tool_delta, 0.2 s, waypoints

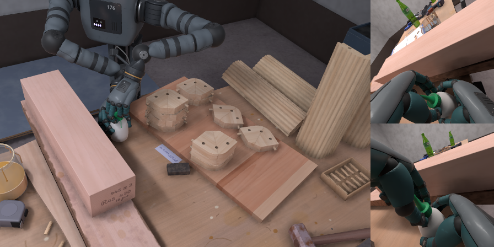R -140 870 914, 49 51 -71, -82 0 -57, 51, tips 16 13 124, 25 77 125, 7 81 125, -10 43 56, -22 41 51. L -142 818 919, 0 100 0, 53 0 85, 29, tips 15 -24 125, 23 -68 125, 6 -68 125, -10 -40 66, -22 -40 59. Camera 921, 7 67 74, 99 -10 0

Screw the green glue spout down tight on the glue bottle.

R495499502500499500485t495532492i496483497m500484496r501499500l501500501 L499500500500500500481t501476492i499514496m500512496r500500497l501500498
